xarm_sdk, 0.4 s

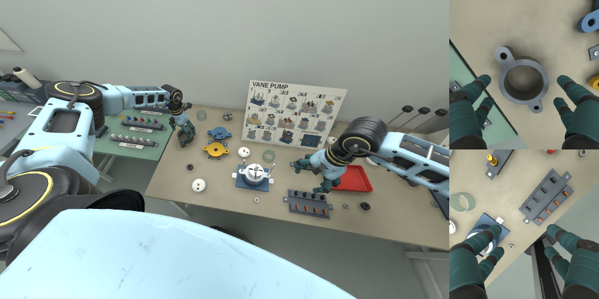R 407 -171 973, 0 1 -100, -61 -80 -1, 61, tips 18 -38 131, 19 39 131, -19 39 131, -19 -39 131. L 516 413 841, 0 0 -100, -23 -97 0, 91, tips 19 54 131, 19 -54 131, -19 -54 131, -19 54 131. Base. Head 21 57. Camera 119 26 1445, 51 20 -84, 37 -93 0
right.set_servo_cartesian([407.3, -170.6, 973.2, -179.7, 0.2, -37.3])
right.set_gripper_position(466)
right.move_thumb(18.4, -38.5, 130.9)
right.move_index(18.6, 39.0, 130.8)
right.move_middle(-18.6, 38.8, 130.8)
right.move_ring(-18.6, -38.5, 130.7)
left.set_servo_cartesian([516.1, 412.8, 841.0, 179.9, 0.1, -13.2])
left.set_gripper_position(695)
left.move_thumb(18.6, 53.5, 131.1)
left.move_index(18.6, -53.9, 131.0)
left.move_middle(-18.6, -53.9, 130.9)
left.move_ring(-18.6, 53.5, 130.9)
base.move(0.0, 0.0, 0.0)
head.move(21.5, 56.8)

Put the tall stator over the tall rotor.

right.set_servo_cartesian([402.4, -229.2, 890.1, -179.9, -0.1, -21.3])
right.set_gripper_position(464)
right.move_thumb(18.2, -39.1, 130.4)
right.move_index(18.6, 38.6, 130.8)
right.move_middle(-18.6, 39.5, 130.8)
right.move_ring(-18.6, -38.3, 130.8)
left.set_servo_cartesian([517.0, 412.7, 840.0, 179.9, 0.0, -13.3])
left.set_gripper_position(699)
left.move_thumb(18.6, 53.8, 130.8)
left.move_index(18.6, -54.5, 131.1)
left.move_middle(-18.6, -54.5, 131.1)
left.move_ring(-18.6, 53.6, 131.0)
